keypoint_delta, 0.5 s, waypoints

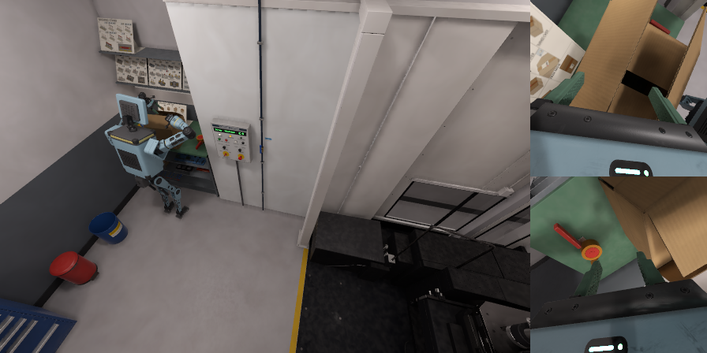R -977 1385 1943, -8 84 53, -87 -32 38, 60. L -1233 1329 2182, 52 85 4, 6 1 -100, 110. Base. Camera 2589, 0 75 66, 100 0 0

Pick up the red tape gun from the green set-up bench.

R606625569532504456519543444 L500501501500499499500500499 B500500500
